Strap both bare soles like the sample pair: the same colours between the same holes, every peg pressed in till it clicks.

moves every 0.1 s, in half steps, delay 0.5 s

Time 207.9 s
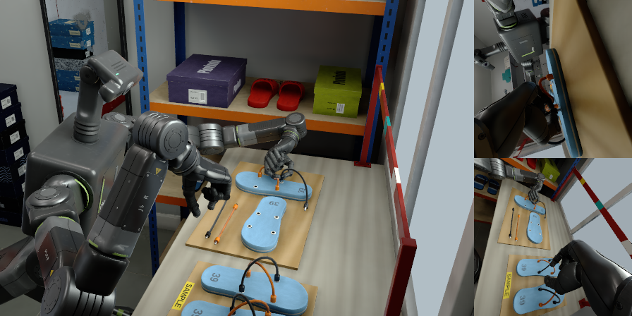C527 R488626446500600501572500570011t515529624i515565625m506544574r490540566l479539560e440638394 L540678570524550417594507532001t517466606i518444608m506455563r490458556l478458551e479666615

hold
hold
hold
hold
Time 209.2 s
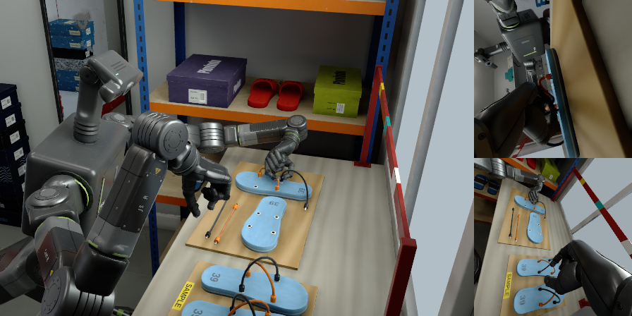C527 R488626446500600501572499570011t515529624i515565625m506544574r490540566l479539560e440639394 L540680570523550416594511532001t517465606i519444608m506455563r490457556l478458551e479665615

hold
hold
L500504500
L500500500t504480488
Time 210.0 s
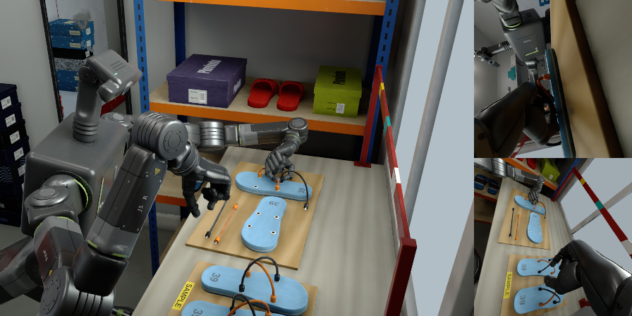C527 R488626446500600501572499570011t515529624i515565625m506544574r490540566l479539560e440639394 L540681570521549416594514532000t516465606i519443608m506455563r490457556l478458551e480663614

L496498501500500498500t501508503i499492501m500500505l500500504
Lt500503500i499494501r500500502
Lt501501499m500500501l500500501
L498498500r500500501
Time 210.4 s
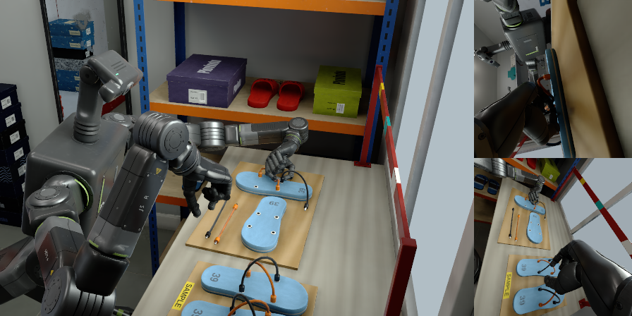C527 R488626446500600501572500570011t515529624i515565625m506544574r490540566l479539560e440639394 L541681570521550416594514532001t517465606i518442607m506456567r490460559l478460554e480663614

L498496500i500499500
L498494502500500498500t500499500i500501500
L495492505
L492488513501500496500i500502500
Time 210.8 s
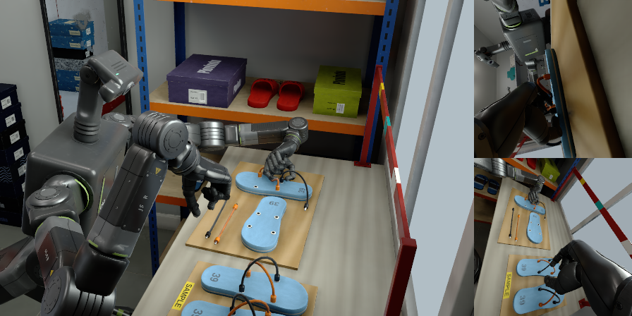C527 R488626446500600501572499570011t515529624i515565625m506544574r490540566l479539560e440638394 L541681570521550416594514532013t517472607i517432608m506457574r490460565l478461559e480663614

L489484525i500502500e491490521
L486478532500498498500e488484529
L484472534502494500500e481486536
L482466530506490501500i500501500
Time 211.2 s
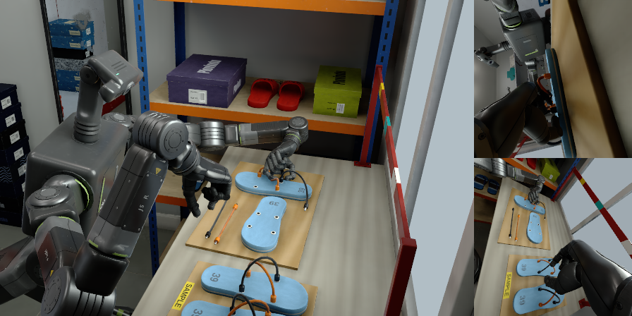C527 R488626446500600501572500570011t515529624i515565625m506544574r490540566l479539560e440638394 L541680571522550416594513532013t518472606i517432608m506457574r490460566l478461559e480663615

L483464522512482502500
L484464512516476504500
L485464506517472506500
L486462502517468508500
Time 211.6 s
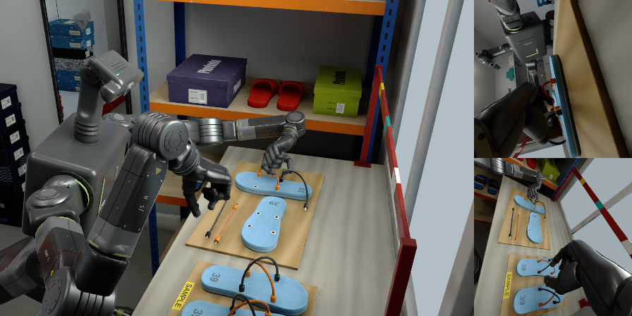C527 R488626446500600501572500570011t515529624i515565625m506544574r490540566l479539560e440639394 L539677576523550417594511533011t517471606i517434608m506457574r490460566l478461559e478662619

L486462500515468508500
L484462498515468508500
L486462498515468510500
L486462500515468512500
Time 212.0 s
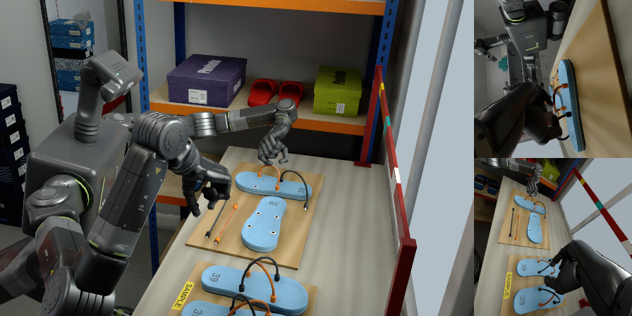C527 R488626446500600501572500570011t515529624i515565625m506544574r490540566l479539560e440638394 L536670580533558426588510547011t517471606i517435608m506457574r490460566l478461559e471660629

L486462500513468512500
L486462500513468512500
L488462500513468512500e486470514
L488464500512468514500
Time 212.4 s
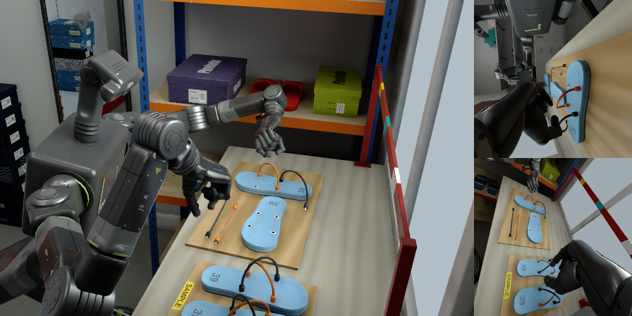C527 R488626446500600501572500570011t515529624i515565625m506544574r490540566l479539560e440639394 L534663581545568442574508567011t517471606i517435608m506457574r490460566l478461559e464657637

L486462500510466513500
L486462500510466513500
L486462502508468515500
L486464500506468515500
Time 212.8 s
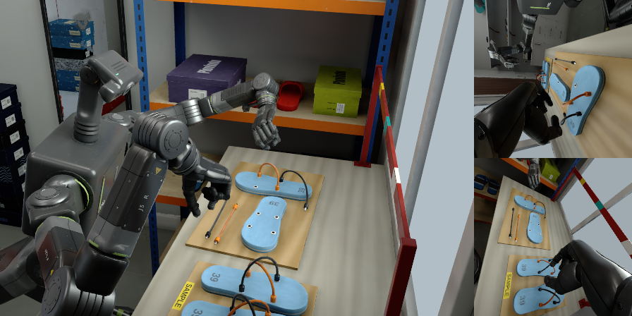C527 R488626446500600501572500570011t515529624i515565625m506544574r490540566l479539560e440639394 L532656581549577461556506583011t517471606i517435608m506457574r490460566l478461559e460653641

L486466500506466515500
L482468502506466515500
L476472501504466517500
L471476502502466516500
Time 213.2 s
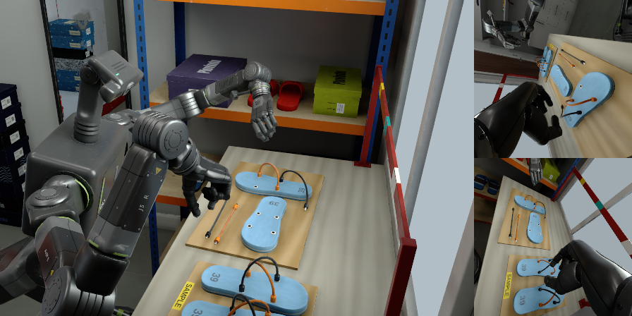C527 R488626446500600501572500570011t515529624i515565625m506544574r490540566l479539560e440639394 L529649582549585479534504594011t517471606i517435608m506457574r490460566l478461559e458647643

L469480504502468514500
L467482504502468514500e485478508
L465482504500466516500
L463482503498466516500
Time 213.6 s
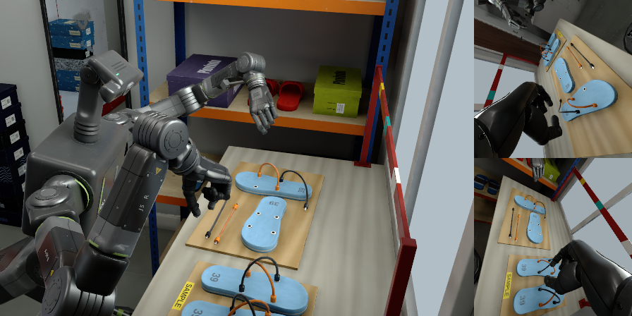C527 R488626446500600501572500570011t515529624i515565625m506544574r490540566l479539560e440639394 L526643583542590494510502599011t517471606i517435608m506457574r490460566l478461559e458642643

L463486503498466516500
L465484504496466516500
L465482504494466513500
L463482503494466513500
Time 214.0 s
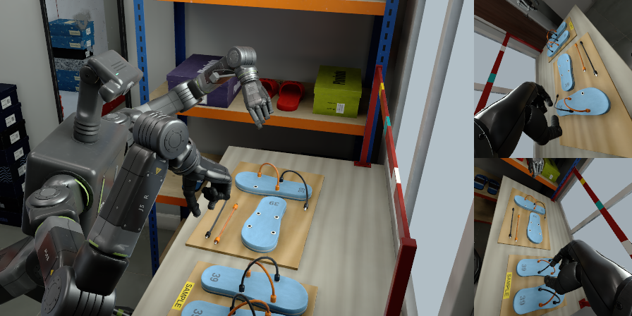C527 R488626446500600501572500570011t515529624i515565625m506544574r490540566l479539560e440638394 L520639584532595504487500599011t517471606i517435608m506457574r490460566l478461559e456638644

L463482503494466513500
L465484504492466513500
L465484504492466513500
L465484504490468513500
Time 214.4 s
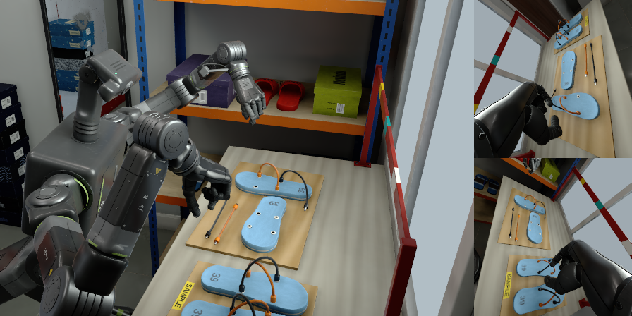C527 R488626446500600501572500570011t515529624i515565625m506544574r490540566l479539560e439638394 L512636585520598508463500593011t517471606i517435608m506457574r490460566l478461559e453636646

L467484504491470511500
L471486502491474507500
L477490503493480505500
L484494502496486503500
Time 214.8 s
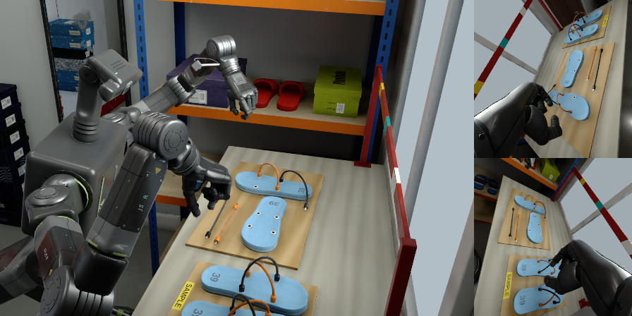C527 R488626446500600501572500570011t515529624i515565625m506544574r490540566l479539560e439638394 L505633585509599507441500581011t517471606i517435608m506457574r490460566l478461559e450634648

hold
L496496499
hold
hold
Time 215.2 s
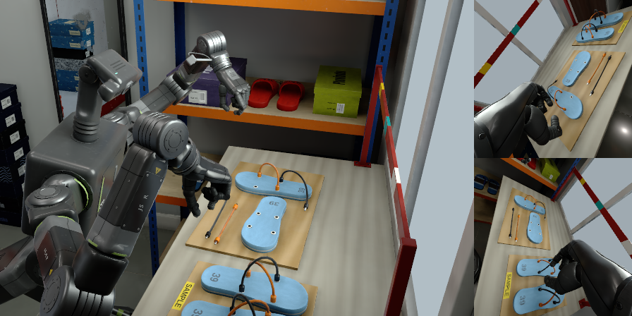C527 R488626446500600501572500570011t515529624i515565625m506544574r490540566l479539560e439638394 L498631586501600501426500567011t517471606i517435608m506457574r490460566l478461559e446633649

hold
hold
hold
L498498498
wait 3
Lt500501501i500499502
Lt501507509i498491511
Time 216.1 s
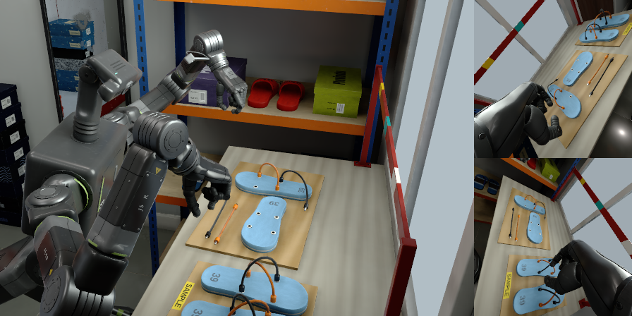C527 R488626446500600501572500570011t515529624i515565625m506544574r490540566l479539560e440638394 L497630586500600500423500564011t517471606i517435608m506457574r490460566l478461559e445633650

Lt501521517i497476517
Lt500532515i498468512
Lt498531507i501475504
Lt497519500i501485498
Lt498509498
Lt499503499
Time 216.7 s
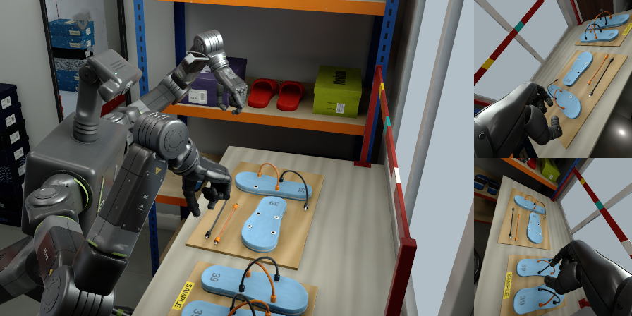C527 R488626446500600501572500570011t515529624i515565625m506544574r490540566l479539560e439638394 L497630586500600500423500564015t518473609i517431613m506457574r490460566l478461559e445633650

hold
hold
hold
hold
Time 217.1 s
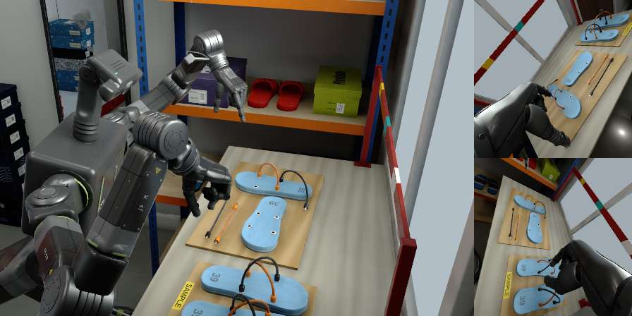C527 R488626446500600501572500570011t515529624i515565625m506544574r490540566l479539560e439638394 L497630586500600500423500564068t516509624i515397625m506457574r490460566l478461559e445633650

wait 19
L498500500t500496501i500502501
L504502497500498500500t500490501i500513502
L513504492500498502500t500485501i500518502
L522508485498496504500t500487500
L529510481496496503500t500488500i500510500
L535514478496494501500t500487500i500511500e520496488
L541514475496494501500t500486500i500511500
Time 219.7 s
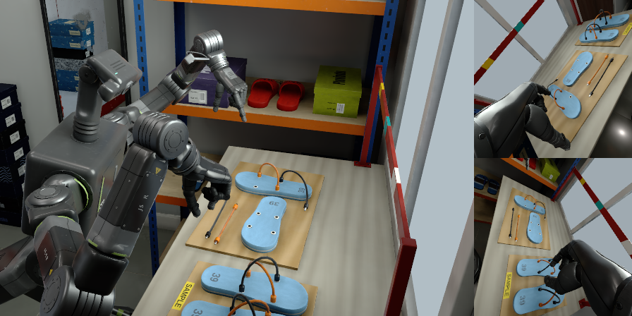C527 R488626446500600501572500570011t515529624i515565625m506544574r490540566l479539560e439638394 L497630586500600500423500564069t515510624i515395624m506457574r490460566l478461559e445633650

L546516470496492503500t500488500i500511500
L553520466493492505500t500491500i500512500
L555522465494492503500t500492500i500511500
L555522467494492503500t500492500i500506500
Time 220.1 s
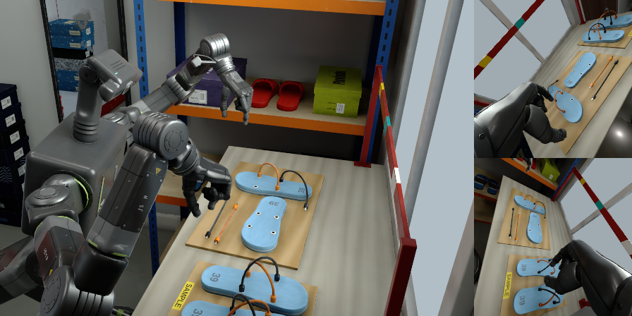C527 R488626446500600501572500570011t515529624i515565625m506544574r490540566l479539560e439638394 L502633582498600498421500562042t515492624i515415626m506457574r490460566l478461559e449633648

L555520467494492503500t500498500i500505499
L555520467494492503500t500494499i501509498m500500498r500500498l501500498
L555522465494492503500t500501500i500501500m500500501r499500500l501500500e532502472
L555522465494492503500t500496499i500502499m499500500r500500499
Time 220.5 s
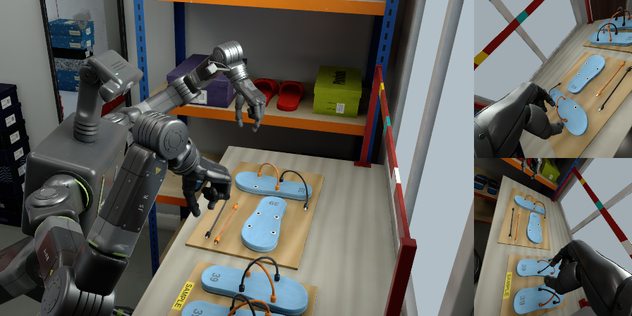C527 R488626446500600501572500570011t515529624i515565625m506544574r490540566l479539560e440638394 L513637576495600494418499557020t515478624i515430626m506457574r490460566l478461559e455633644

L555520467492492503500t500500501i499496501m500500501r500500501l500500501
L555520467492492503500
L555522467494490501500
L553520466494490501500
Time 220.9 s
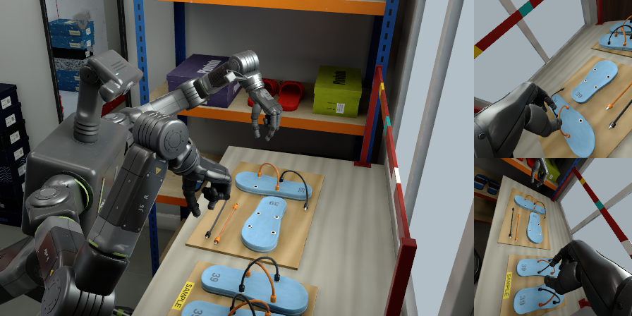C527 R488626446500600501572500570011t515529624i515565625m506544574r490540566l479539560e440638394 L525641569492599489415499553009t515471624i516439625m506457573r490460565l479461558e463634638

L550524468494492503500
L548528472492492503500
L543536475492492501500
L539542477492492501500
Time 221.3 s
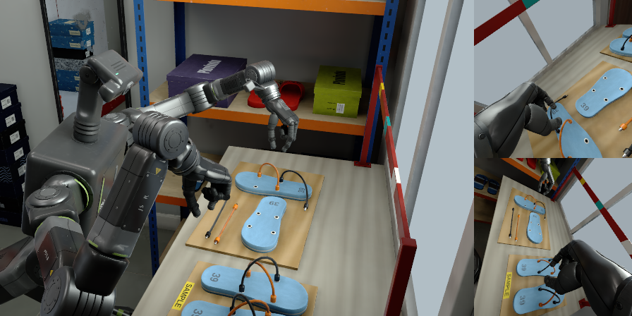C527 R488626446500600501572500570011t515529624i515565625m506544574r490540566l479539560e440638394 L537646561490598483412499548010t515471625i515436626m506457574r490460566l479461559e470635631

L533544480494492501500e515516480
L529550481494492503500e512518483
L522550487494492501500
L517550490494492501500
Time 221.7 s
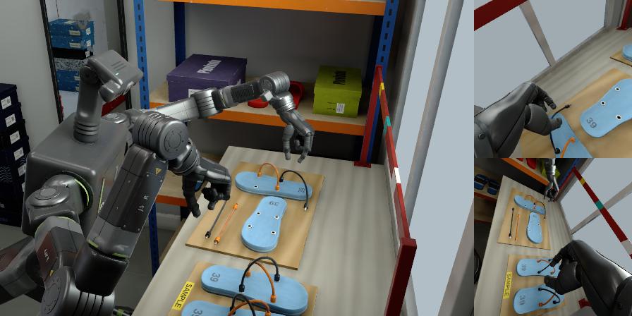C527 R488626446500600501572500570011t515529624i515565625m506544574r490540566l479539560e440638394 L547652554489597478409499542010t515471625i515436626m507457574r490460566l479461559e476637624

L513542494494494501500
L509538495494496501500
L506530497496496499500
L504522499498496500500
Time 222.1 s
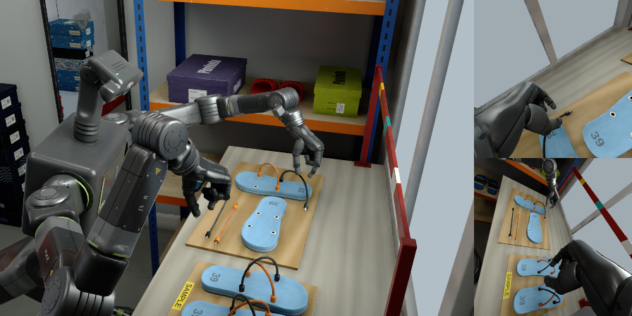C527 R488626446500600501572500570011t515529624i515565625m506544574r490540566l479539560e440638394 L554662550488595473407499537010t515471625i515436626m507457574r490460566l479461559e479640619

L502510500
hold
L498498502
hold
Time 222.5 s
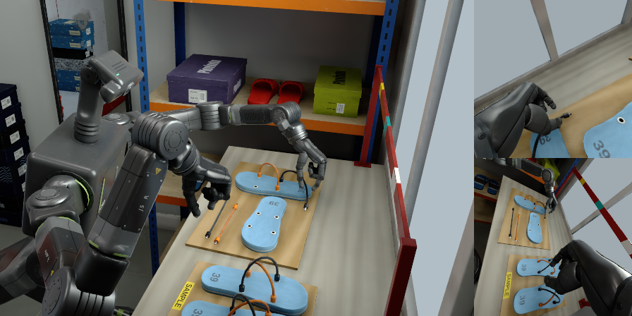C527 R488626446500600501572499570011t515529624i515565625m506544574r490540566l479539560e440639394 L557671548488594468406500534010t515471625i515436626m507457574r490460566l479461559e480646619

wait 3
L497510496
L495524491498500500500
L494538487
L494542485498502502500
L494536487
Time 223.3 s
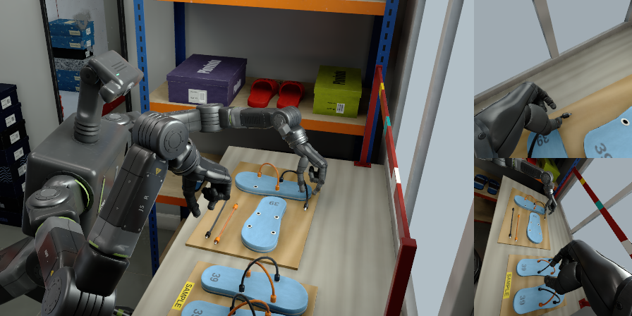C527 R488626446500600501572500570011t515529624i515565625m506544574r490540566l479539560e440639394 L558674548489594468405500533010t515471625i515436626m507457574r490460566l479461559e480648618

L495522491
L496510498
hold
Lt500500499
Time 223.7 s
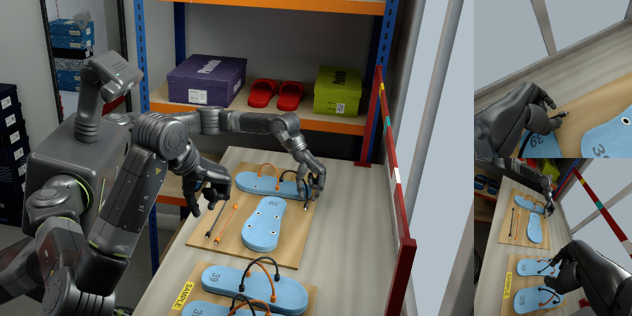C527 R488626446500600501572500570011t515529624i515565625m506544574r490540566l479539560e440639394 L557679546489594467405500533010t515471625i515436626m507457574r490460566l479461559e480650618

hold
L498502500
hold
hold
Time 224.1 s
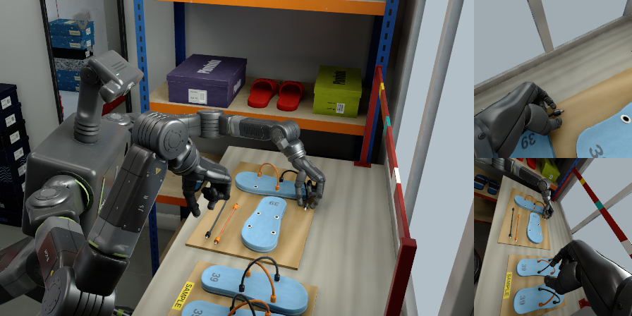C527 R488626446500600501572499570011t515529624i515565625m506544574r490540566l479539560e440639394 L557684544488594467406500533010t515471625i515436626m507457574r490460566l479461559e480653618

L496502499
Lt499498500i500503500
L496504498500500500500t500496500i501505500
Li501506500
L496504499t500496501i501506500
Lt500496500i500506500
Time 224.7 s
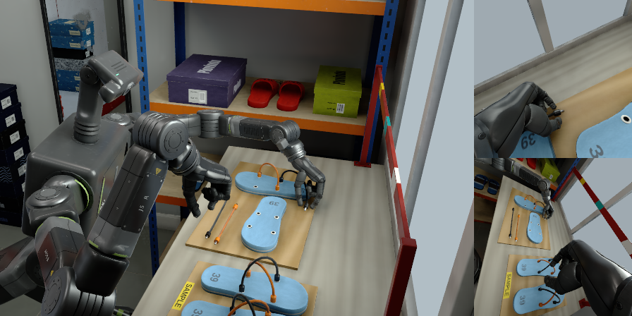C527 R488626446500600501572500570011t515529624i515565625m506544574r490540566l479539560e440639394 L557684544488594467406500533010t515471624i515436625m507457574r490460566l479461559e480653618

Lt500495500i500503500
Lt501496499i501505498
Lt501492497i502509496m500500498r500500498l500500498
Lt501488496i502512495m500500497r500500497
Lm500500497r500500497l501500497
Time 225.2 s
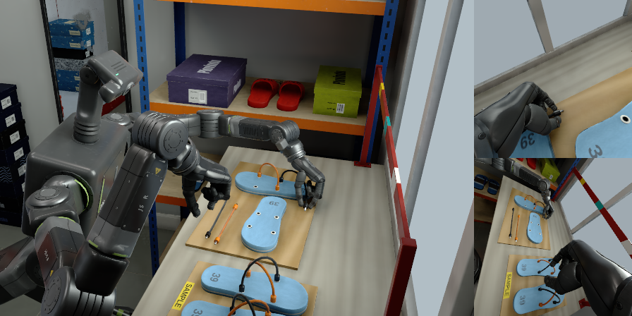C527 R488626446500600501572499570011t515529624i515565625m506544574r490540566l479539560e440639394 L557684544488594467406500533004t515468624i516441626m507457574r490460566l479461559e480653618

Li501509497m500500497r500500497
Lm500500497r500500497l501499498
Lm500500497r500500497l500500498
Li502511496m500500497r500500497l500500498
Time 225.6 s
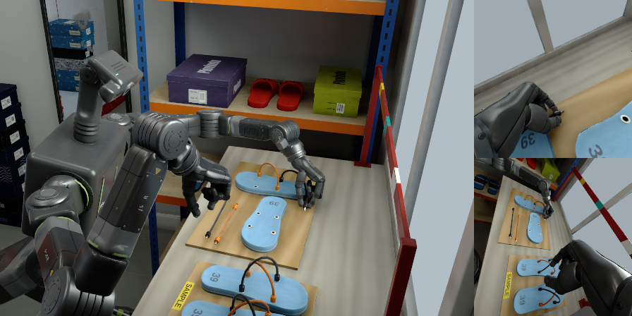C527 R488626446500600501572500570011t515529624i515565625m506544574r490540566l479539560e440639394 L557684544488594467406500533003t515468625i516444625m507457574r490460565l479461559e480653618

L498500500e500494500
L498494500m500500497r500499497l500499498
L494482499504500499500
L488468500510502497500t501490497i501509497m500500497l500499498
